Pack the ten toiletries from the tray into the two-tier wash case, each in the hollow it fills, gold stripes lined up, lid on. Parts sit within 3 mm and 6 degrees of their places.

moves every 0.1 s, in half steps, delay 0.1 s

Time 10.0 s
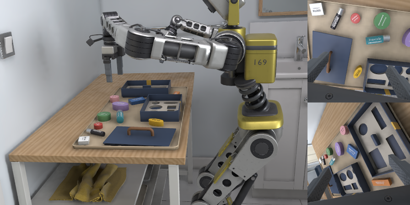C518 R499590702449571453531567567110e595575721 L459585584500600500525500597110e488543519

R443528435476490515500e439592467
R437526419477488510500e428584462
R432526402475484503500e412572456
R428526385479480494500e398552455
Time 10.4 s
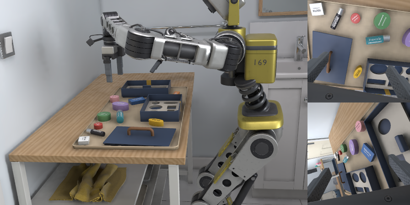C518 R487596688446556437519581556110e582595714 L459585584500600500525500597110e488543519

R433528376486480482500
R443528379495480475500
R456526390503480470500e403488463
R467526402509482469500e411474468
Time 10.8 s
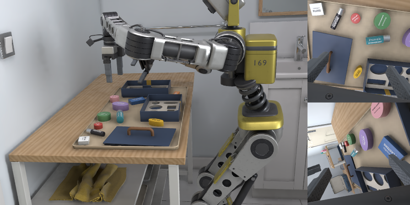C518 R473602662463553424520585549110e559602705 L459585584500600500524500597110e488543519

R473524413517486472500e419464471
R479522421523488472500e423458469
R483520432527490475500e427456466
R486518444530492479500e433452466
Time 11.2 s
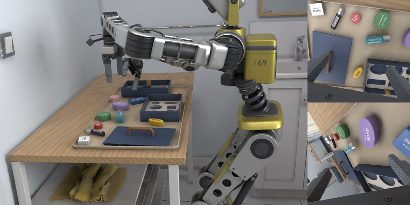C518 R466607643485567428531573561110e541595698 L459585584500600500525500597110e488543519

R487516456534494482500e441446467
R485512468536496486500e447446466
R486508478536500488500e453446467
R487504491535502492500e459446469
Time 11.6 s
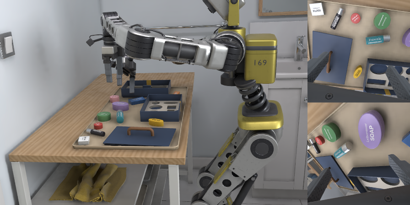C518 R463611633499584446537550578110e527584690 L459585584500600500525500597110e488543519

R486500498535504494500e465446470
R485498504535504496500e471450471
R485496508532506498500e477454473
R485492512530506501500e481458476
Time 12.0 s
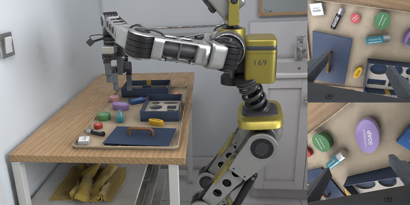C518 R460611632503596473541523588110e519570682 L459585584500600500525500597110e488543519

R486488515528506503500e484462478
R488488515524506503500e486464480
R489490513518506502500e492474485
R491490511514506502500e495478489
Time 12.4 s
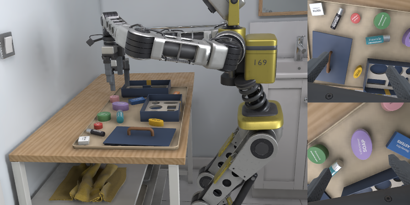C518 R457609635501600491545508589110e516564679 L459585584500600500525500597110e488543519

R493492509512504501500
R495494506508502501500
R498498502504502500500
hold
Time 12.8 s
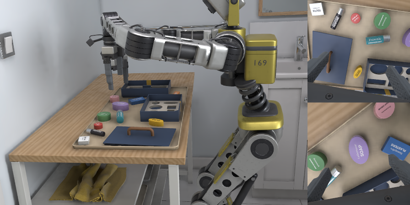C518 R456607637500600499548501588110e515560676 L459585583500600500524500597110e488543519

hold
R500516500500498500460
R500534500
R500550500
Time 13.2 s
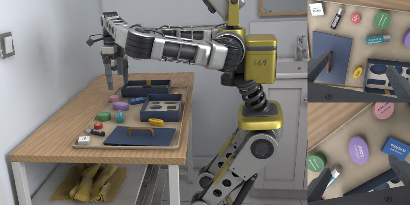C518 R455608637500600500548500588108e515561676 L459585584500600500525500597110e488543519

R500558500
R500570500
R500574500
R502558498
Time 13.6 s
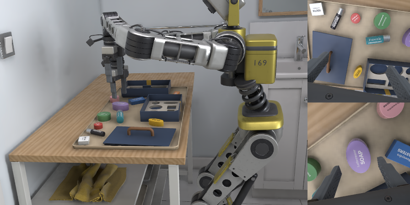C518 R455621637500600500548500588070e516567676 L459585584500600500525500597110e488543519

R500538500
R500520500
R500512500
hold
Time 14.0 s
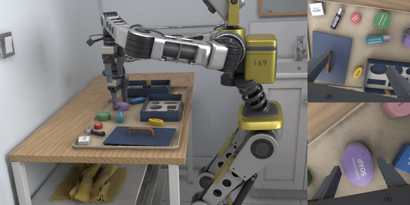C518 R456630637500600500548500588070e516571676 L459585584500600500525500597110e488543519

hold
hold
R500498500500500500482 L500500500500500500460
L500500500500500500460
R500500500 L500500500500500500460
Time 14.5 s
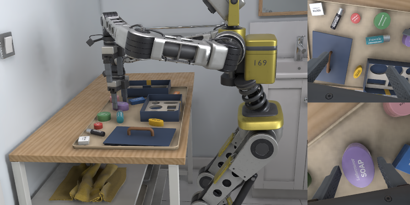C518 R455631637500600500548500588057e516572676 L459585584500600500525500597095e488543519

L500500500500500500470
hold
R500500500500500500496
hold
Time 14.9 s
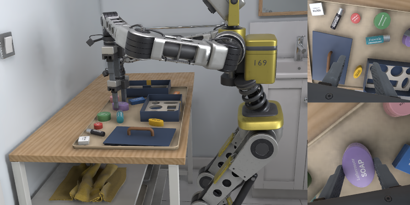C518 R456631637500600500548500588055e516572676 L459585584500600500525500597050e488543519

hold
R500490500 L494504499500498500500
R502472498500502500500 L484510498500494500500
R513446489500512500500 L462526496500486500500
R531426477500526500500 L430550492500474500500
R551432459502546500500 L417574489500468500500
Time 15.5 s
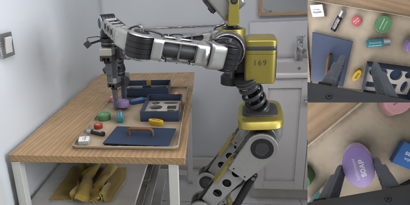C518 R457625636500600500551500586055e516569677 L455587583500600500519500598050e487544520

R573464442500566500500 L421590489500470500500
R588490431500580498500 L443596492500478500500
R593500428500586498500 L470600497500488502500
R593502428500584500500 L490594499
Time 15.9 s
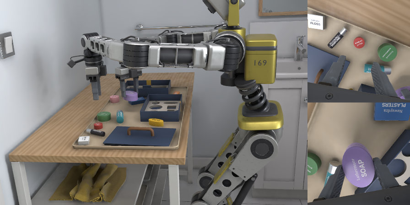C518 R471616624500600501583500556055e517566680 L439605581501600500499500600050e485553526

R590502430500582500500 L498582500
R577508440498570498500 L500560500
R555522456498550498500 L500536500
R533534475500532500500 L500516500
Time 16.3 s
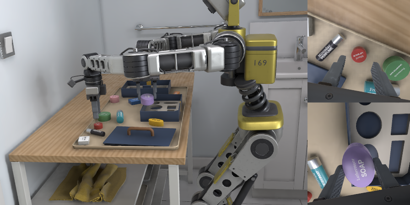C518 R489616610500600501600500501055e516569676 L438623581500600500497500600050e484561526

R513540489
R502536496
R500524500
R500512500
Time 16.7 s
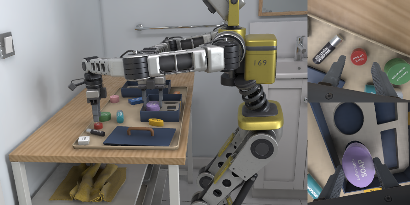C518 R494624606500600501599500487055e516574675 L438625581500600500497500600050e484562526

hold
R500500500
hold
hold
R498500500 L500518500
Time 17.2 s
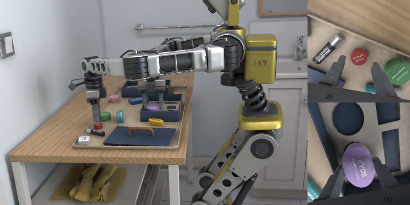C518 R494626607500600501599500487055e516574675 L438625581500600500497500600050e484562526

R496504500 L500534500
R496508500 L500534500
R498510500 L500524500
R500512500
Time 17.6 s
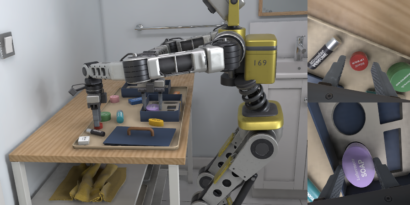C518 R493627606500600501599500488055e516575675 L438630581500600500497500600050e484565527

R500514500 L500504500
R500512500
R500506500
R500502500
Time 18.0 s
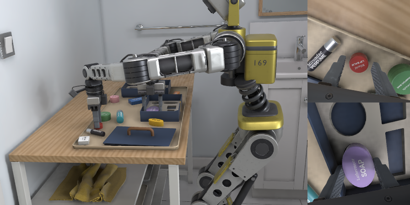C518 R493629606500600501599500488055e516576674 L438631581500600500497500600050e484565527

hold
hold
R500500500498502500510 L500500500500500500482
R500500500498502500504
R500500500500500500500
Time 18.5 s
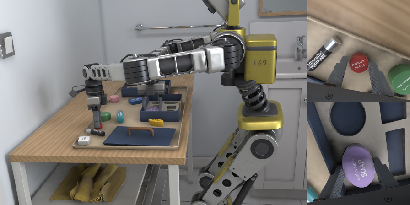C518 R493630606500600500599500487055e517576675 L438631581500600500497500600035e484565527

hold
R500496500 L500496500
R500480500 L500480500
R500458502 L500458500
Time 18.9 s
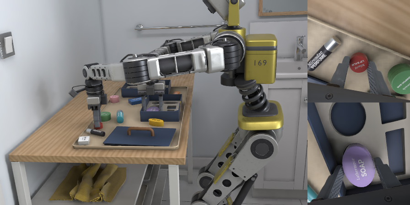C518 R493629607500600500599500487059e517576675 L438631581500600500497500600035e484565527

R499426510 L500436500
R498406522500498500500 L500426500
R494424554500496500500 L500446502
R490458587500494500500 L502478502
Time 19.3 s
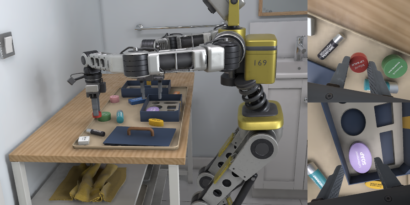C518 R493613610500600500599500488059e516569677 L438617581499600500497500600035e484560526

R485486617500492500500 L505498507500496498500
R483496631500490500500 L514500516500490500500
R485500637500490498500 L538500540500474500497e499488510
R485500639502490498500 L561500565500458500500e496492522
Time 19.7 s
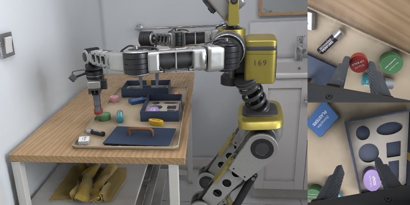C518 R490609635500600500600500494059e525566694 L440616583500600500491500600035e484559526

R483502639502490500500 L579500585500446500500e494492536
R483502639500490500500 L590502595500438500500e493498549
R485500639500490500500 L595500601500432500500e496494558
R485500637502490500500 L595500601500432500500e496500572
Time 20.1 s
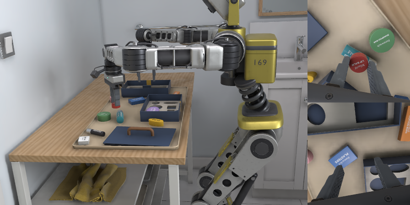C518 R486609665500600499600500501059e540565708 L458616602500600500452500588035e483557533

R483500635502490500500 L593500601500432498500e501500579
R483498631502490500500 L595498603502432498500
R488502609500492500500 L595502601500432500500
R489498579500494500500e511488505 L592498599500434500500
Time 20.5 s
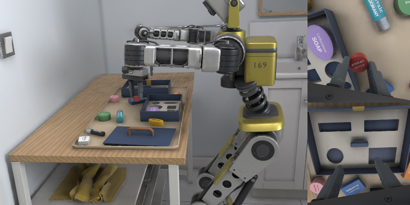C518 R483610694500600500600500508059e550566715 L478616624500600500416500554035e484556550

R495500544502496500500 L583506586500440500500e523500587
R496502518 L566514572502452500500e523510569
R499504506 L541532545502470500500e517522548
L520544522500484500500e507524525
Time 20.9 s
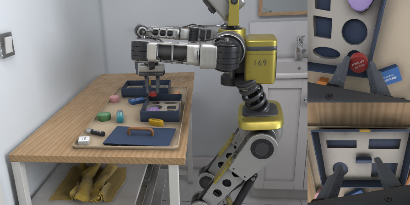C518 R482610702500600500599500511059e552564716 L495618641500600500402500518035e488556568

L507542507e505526511
R498500498 L502526502
L500512500
L500504500502500500500
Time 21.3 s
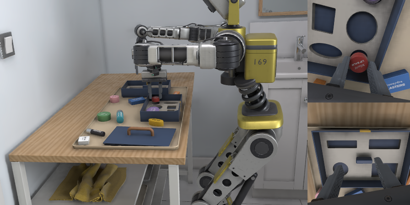C518 R482610702500600500599500511059e552564716 L496626643500600499401500514035e490561572

hold
hold
L498504498
L498510498
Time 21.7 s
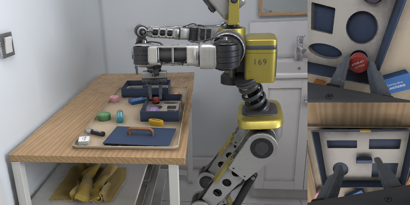C518 R482610702500600500599500511059e552564716 L496626643500600500401500513035e490561572

L498516498
L500518500
L500514500
L500510500
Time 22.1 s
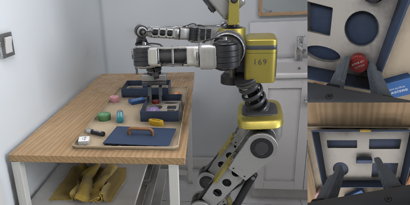C518 R482610702500600500599500511059e552564716 L496630643500600500401500513035e490563572

hold
L500502500
hold
hold
R500500500500500500484 L500500500498500500504
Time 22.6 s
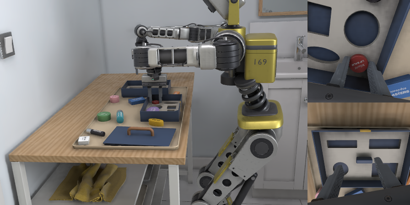C518 R482610702500600500599500511059e552564716 L496630643500600500401500514035e490563572

hold
L500500500500500500500
hold
L500490500
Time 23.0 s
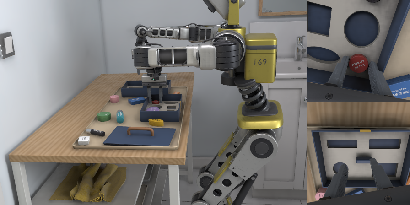C518 R482610702500600500599500511043e552564716 L496630643500600500401500513039e490563572

L500474500
R500504500 L498446500
R500508500 L498416498
R501512494 L492412483500502500500
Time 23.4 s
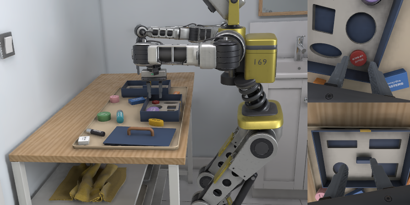C518 R482610702500600500599500511043e552564716 L496622643500600500401500513039e489560571

R498512486 L480432460500504500500
R492512463 L463462432500506500500
R483514432 L448486406500510500500
R475514399 L438496386500512498500
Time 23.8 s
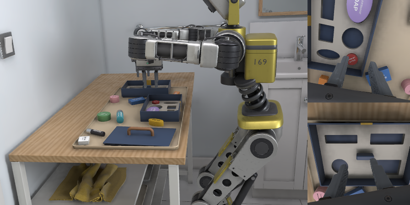C518 R481613697500600500599500511043e551565715 L490610632499600500401499517039e486553562

R471514378 L433500378498512498500
R468514368 L433502376498512500500
R469514364 L435502378498514500500
R469514364 L435500378500514500500
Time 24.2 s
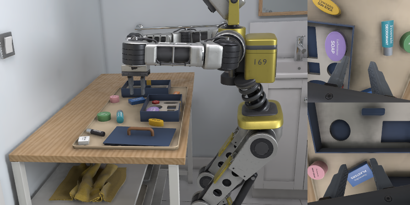C518 R474616670500600501599500511043e539568707 L476610606500600500403500526039e483553537

R469514366 L435500378500512500500
R469514364 L435500378498512500500
R467512364 L435500378498512500500
R467512366 L433500376500512500500
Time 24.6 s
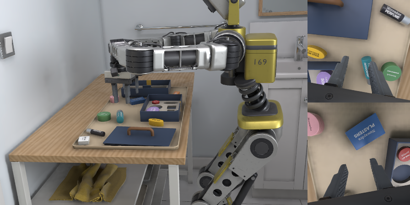C518 R468619641501600501599499511043e523570690 L462610580500600500406500535039e488554515

R469514366 L433500376500514500500
R470512370 L437500382498514502500e532500447
R473510382 L440500389498512502500e526494461
R480508411 L452500410500510500500
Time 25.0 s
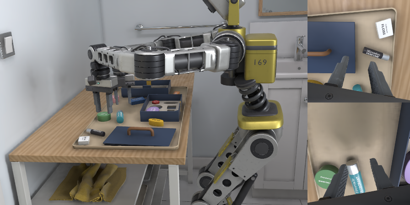C518 R461622613501600501599499510043e513570666 L448610554500600500410500544039e495555500

R488506446 L466500440500506500500
R493502475498500502500 L483500468
R497500492 L493500489
L498500498
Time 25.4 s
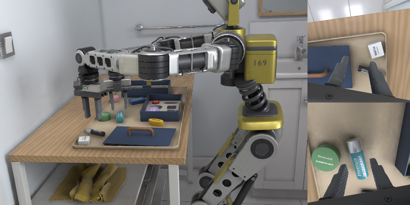C518 R458623602500600500599500510043e511570652 L442610542500600500412500547039e498555496

hold
hold
R500514500 L500500500500502500500
R500528500
R500538500
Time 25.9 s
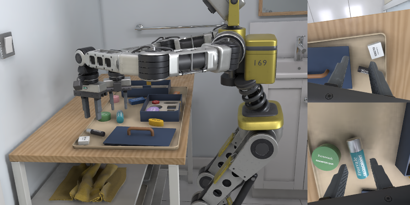C518 R458624602500600500599500510043e511570652 L442610542500600500412500548039e498555496

R500538500
R500528500
R500516502
R498506500
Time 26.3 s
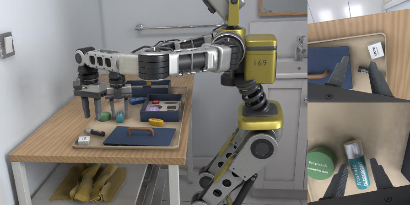C518 R458631602500600500599500511043e511574651 L442610542500600500412500548039e498555496

hold
R500500500
hold
R500500500500500500483
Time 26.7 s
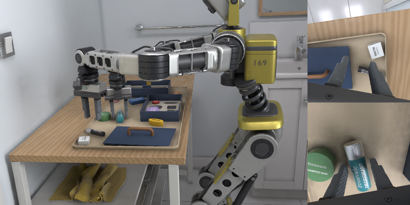C518 R458632602500600500599500511043e511574651 L442610542500600500412500548039e498555496

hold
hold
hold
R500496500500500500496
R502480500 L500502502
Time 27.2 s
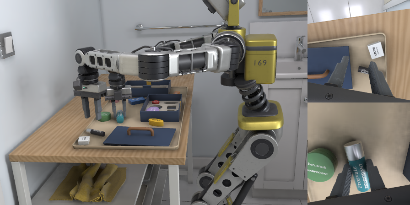C518 R458632602500600500599500511029e511574651 L442610542500600500412500548039e498555496

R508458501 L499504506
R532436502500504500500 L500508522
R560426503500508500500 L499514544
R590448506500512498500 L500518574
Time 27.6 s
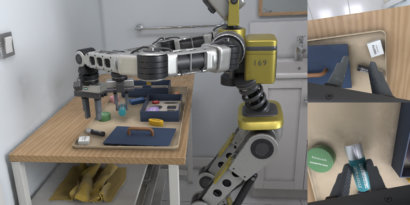C518 R463622602499600500600501509029e511571655 L442611545500600500412500548039e497556497

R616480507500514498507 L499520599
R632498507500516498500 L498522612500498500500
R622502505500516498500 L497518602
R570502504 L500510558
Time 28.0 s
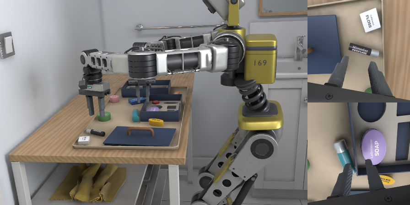C518 R487617603499600500600501498026e514571669 L441615566500600500412500547039e490557510

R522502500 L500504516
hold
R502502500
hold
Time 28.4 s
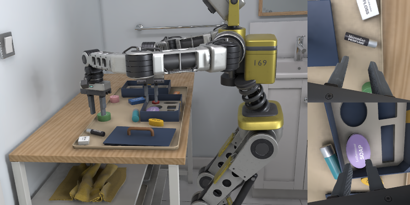C518 R493617604500600500600500496026e515572672 L441616571500600500412500547039e487558515

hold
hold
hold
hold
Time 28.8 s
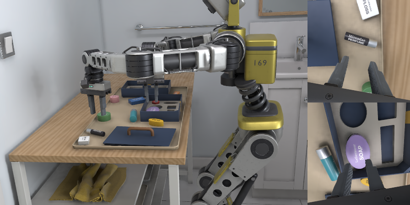C518 R493617604500600500600500496026e515573672 L441616571500600500412500547039e487558515

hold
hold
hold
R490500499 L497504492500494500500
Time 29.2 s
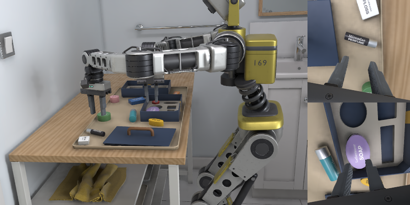C518 R493617604500600500600500496026e515573672 L441616571500600500412500547039e487558515

R474500499500498500500 L490508479500484500500
R444506498500494500500 L475518449500466500500
R420512495500490500500 L464526424500448500500
R416520495500490502500 L458532411500440500500
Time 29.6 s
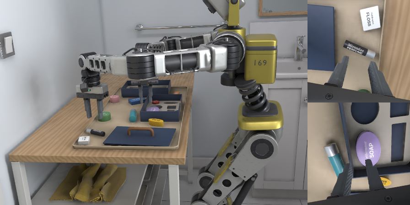C518 R484618604500600500600500499026e514572670 L438619563500600500405500530039e488559513

R430526496500492502500 L459530415500442500500
R458520499 L471520438500458500500
R484512500 L486512466500476500500
R496506500 L495504487
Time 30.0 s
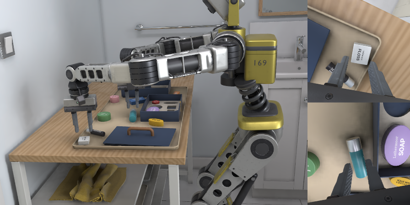C518 R472622603500600500600500503026e512572663 L430624548501600500400501494039e490562508

hold
hold
hold
R500504502500500500509
R500510502
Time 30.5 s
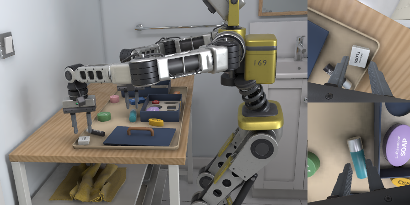C518 R472623603500600500600500503026e512572663 L430625547500600500400500493039e490562508

R500516502
R500520500
R500528500
R500534500
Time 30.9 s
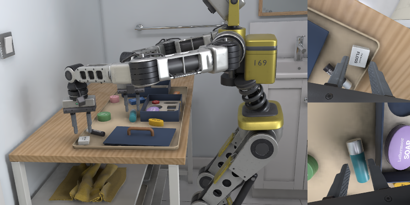C518 R472627603500600500600500503035e513573663 L430625547500600500400500493039e490562508

R500528500
R500516500
R500506500
hold
